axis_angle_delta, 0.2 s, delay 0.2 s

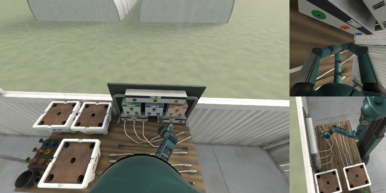R 442 -244 837, 45 -54 -71, -45 -82 34, 16, tips 0 -12 154, 18 10 152, -15 9 153. Base. Camera 108 -8 1623, 67 -7 -74, -10 -100 0

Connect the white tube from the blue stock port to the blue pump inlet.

position: -0.4 1.7 1.4; rotation: 0.05 0.06 1.00 8.1; gripper: 0.1; thumb: 0.0 1.5 -0.7; index: 0.0 0.0 0.0; middle: 1.9 -1.0 -1.0
base: 0.0 0.0 0.0
